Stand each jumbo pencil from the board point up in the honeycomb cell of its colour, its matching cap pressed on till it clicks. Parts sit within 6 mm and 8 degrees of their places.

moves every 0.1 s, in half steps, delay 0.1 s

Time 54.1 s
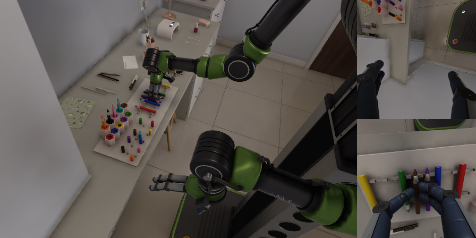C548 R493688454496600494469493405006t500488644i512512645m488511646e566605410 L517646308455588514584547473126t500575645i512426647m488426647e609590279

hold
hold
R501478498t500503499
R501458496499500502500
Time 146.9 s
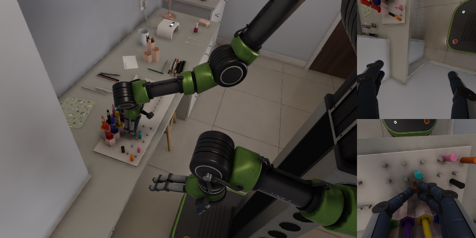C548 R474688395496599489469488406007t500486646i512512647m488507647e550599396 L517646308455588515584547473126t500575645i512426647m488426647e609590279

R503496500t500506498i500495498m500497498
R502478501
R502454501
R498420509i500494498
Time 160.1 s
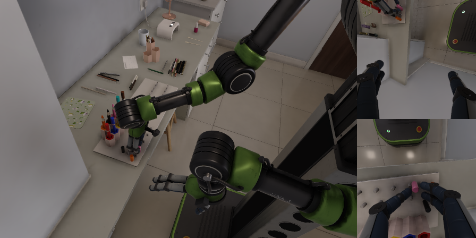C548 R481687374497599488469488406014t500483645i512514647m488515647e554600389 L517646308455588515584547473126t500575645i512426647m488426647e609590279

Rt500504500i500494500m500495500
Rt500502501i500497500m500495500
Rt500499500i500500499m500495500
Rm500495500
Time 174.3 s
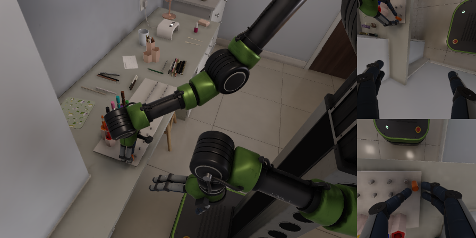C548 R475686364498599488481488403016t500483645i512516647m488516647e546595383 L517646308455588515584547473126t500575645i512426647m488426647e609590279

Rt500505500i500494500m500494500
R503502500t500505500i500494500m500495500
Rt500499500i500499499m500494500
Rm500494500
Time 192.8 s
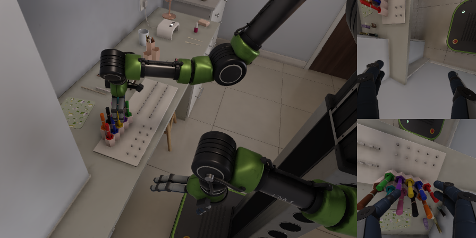C548 R463660395499599485503485401066t500460644i512543647m488543647e549599396 L517646308455588515584547473126t500575645i512426647m488426647e609590279

R503488500
R495468488t500492503
R479466460t500494502
R474472445t500499501
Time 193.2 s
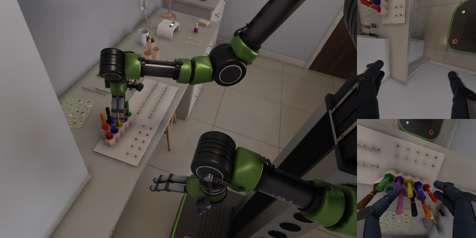C548 R463658394501599483503483402074t500452647i512543647m488543647e548599396 L517646308455588515584547473126t500575645i512426647m488426647e609591279

R480488453t500504499
R494508471
R499520489t500504499
R503534497
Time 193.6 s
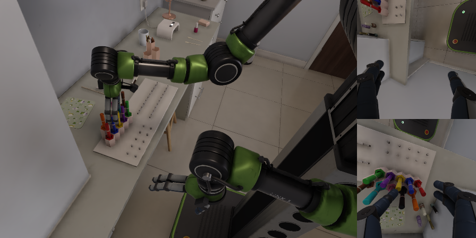C548 R459656387501598481503481402071t500455646i512543647m488543647e545596394 L517646308455588515584547473126t500575645i512426647m488426647e609590279

R504544498
R507544498
R510540498
Rt500496501
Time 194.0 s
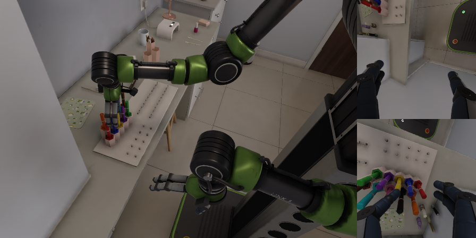C548 R459659387500598483503483402066t500460645i512543647m488543647e545596393 L517646308455588515584547473126t500575645i512426647m488426647e609590279

hold
Rt500493502
Rt500492502
Rt500491502
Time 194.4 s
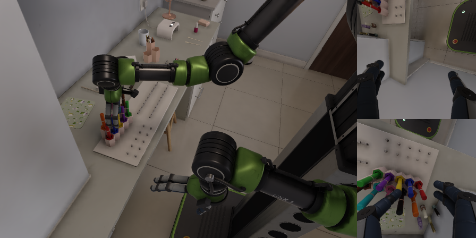C548 R459660387499599485503485401066t500460644i512543647m488543647e545596393 L517646308455588515584547473126t500575645i512426647m488426647e609590279

R506518500t500490502
R502488501
R495468488t500490502
R482466460
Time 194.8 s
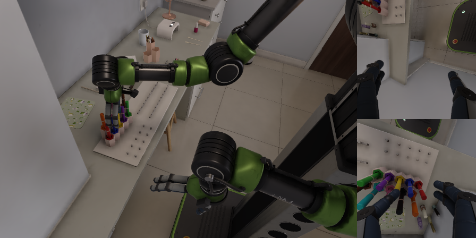C548 R460659387500599483503483401074t500452646i512543647m488543647e545596393 L517646308455588515584547473126t500575645i512426647m488426647e609591279

R475472444t500498501
R482490450t500504500
R492510469t500506499
R499522489
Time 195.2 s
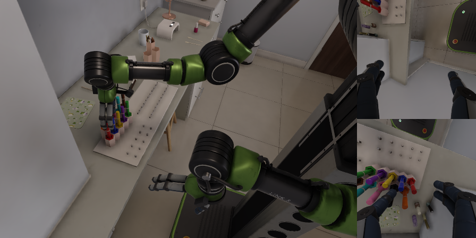C548 R456656380501598481503481402074t500452647i512543647m488543647e541594390 L517646308455588515584547473126t500575645i512426647m488426647e609590279

R503534497t500503499
R506544500
R508544499
R511540499
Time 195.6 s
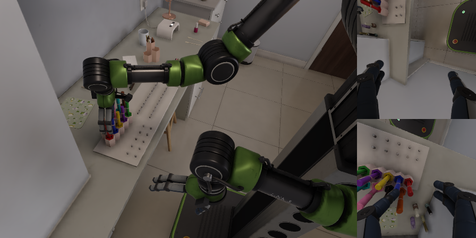C548 R456659379500598482503482402067t500459644i512543647m488543647e540593390 L517646308455588515584547473126t500575645i512426647m488426647e609590279

hold
Rt500494502
Rt500492503
Rt500491503
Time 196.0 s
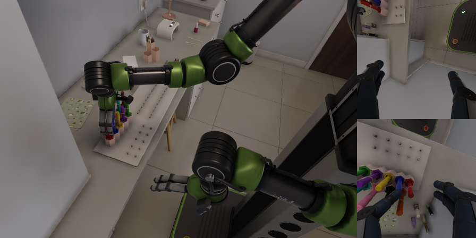C548 R456660379499599484503484401064t500462643i512543647m488543647e540593390 L518646308455588515584547473126t500575645i512426647m488426647e609590279

Rt500489503
R506518500t500488503
R503488500t500487503
R495470488
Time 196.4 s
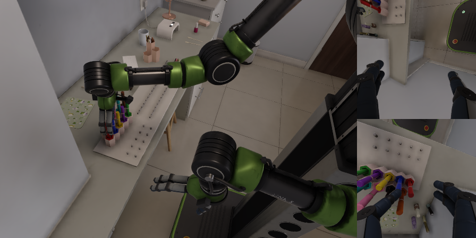C548 R456659379500599485503485401071t500455646i512543647m488543647e540593389 L517646308455588515584547473126t500575645i512426647m488426647e609590279

R482468460t500492501
R474474445t500497500
R481490452t500505499
R492508469t500507499
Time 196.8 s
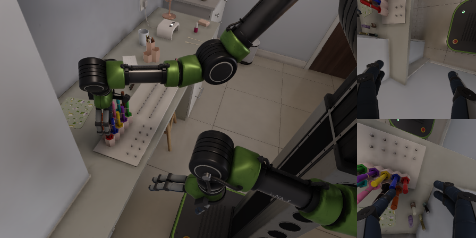C548 R453656374501598481503481402078t500448647i512543647m488543647e537591387 L516646308455588514584547473126t500575645i512426647m488426647e609590279

R501520487t500506499
R503532497
R506544502
R507544501
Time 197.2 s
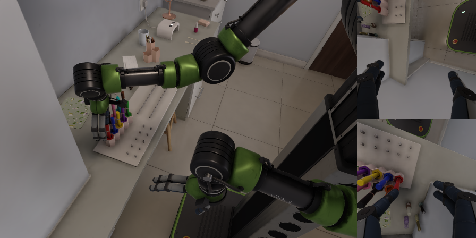C548 R453658371501598481503481402070t500456646i512543647m488543647e536589386 L517646308455588515584547473126t500575645i512426647m488426647e609590279

Rt500499500
hold
Rt500495502
Rt500493502
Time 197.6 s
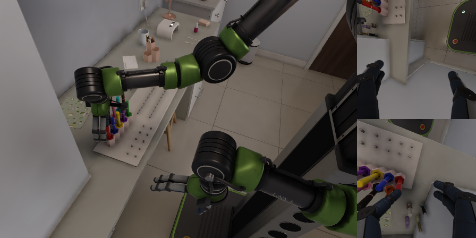C548 R453660371499599484503484401065t500461644i512543647m488543647e535589386 L518646308455588515584547473126t500575645i512426647m488426647e609590279

hold
Rt500491503
R507524501t500490503
R510506498t500490503
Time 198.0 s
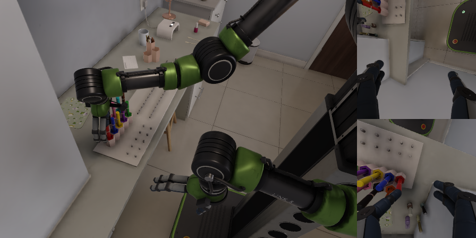C548 R453660371499599485503485401066t500460644i512543647m488543647e535589385 L517646308455588515584547473126t500575645i512426647m488426647e609590279

R518486507t500484502i500505500m500506500
R533462526t500476500i500514500m500514500
R549446553t500471497i500519500m500519500
R566436579t500483497
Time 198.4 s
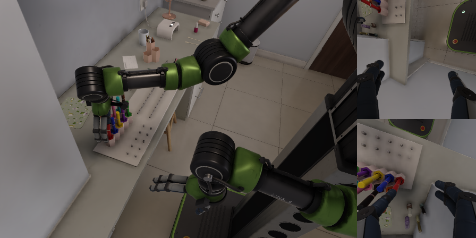C548 R456656374501598482503482402104t500434646i512555647m488555647e540593388 L516646308456588515584547473126t500575645i512426647m488426647e609591279

R580444599t500499499
R587458610t500507501
R589470617t500507501
R587480619
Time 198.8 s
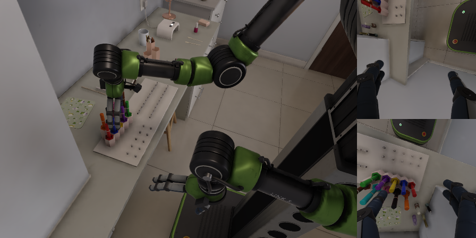C548 R466649387500598481504481402112t500433645i512562647m488563647e553601395 L517646308455588515584547473126t500575645i512426647m488426647e609590279

R587486619
R587492619
R586494618
R584496613
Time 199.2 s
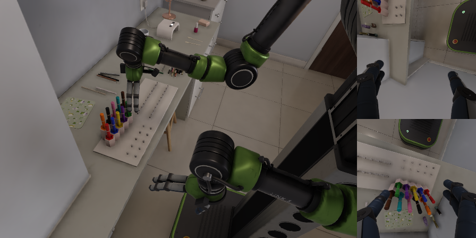C548 R479647405500598480503480402110t500436645i512563647m488563647e566605401 L517646308455588515584547473126t500575645i512426647m488426647e609590279

R576498601
R564500585
R545500561
R529500536
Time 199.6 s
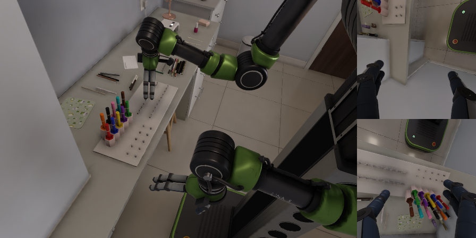C548 R491646421500598480503480402110t500436645i512563647m488563647e575607403 L517646308455588515584547473126t500575645i512426647m488426647e609590279

hold
hold
hold
hold
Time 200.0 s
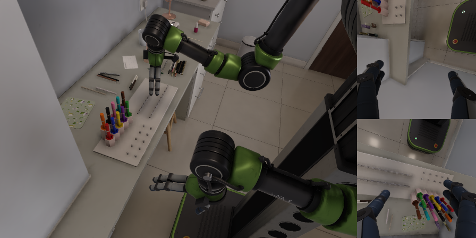C548 R493646424501598481503481402110t500436645i512563647m488563647e576607403 L517646308455588515584547473126t500575645i512426647m488426647e609590279

hold
hold
hold
hold
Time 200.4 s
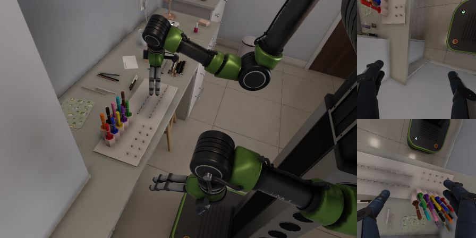C548 R493646424501598481503481402110t500436645i512563647m488563647e576607403 L517646308455588514584547473126t500575645i512426647m488426647e609590279

hold
hold
hold
hold
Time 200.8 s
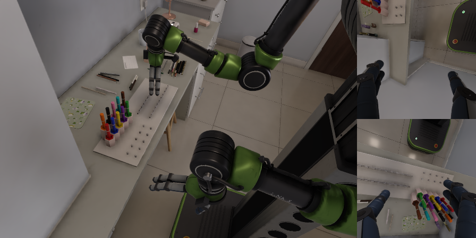C548 R493646424501598481503481402110t500436645i512563647m488563647e576607403 L517646308455588514584547473126t500575645i512426647m488426647e609590279

done
